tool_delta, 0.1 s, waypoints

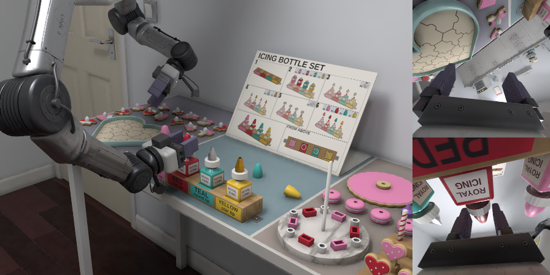R -49 444 1058, 70 -15 70, -71 0 71, 42. L -163 430 1389, -53 64 -56, 14 -59 -80, 94. Base. Camera 570, 0 38 93, 100 0 0

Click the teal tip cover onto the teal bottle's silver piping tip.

R480500503500499500500 L500500501500501500500 B500500500
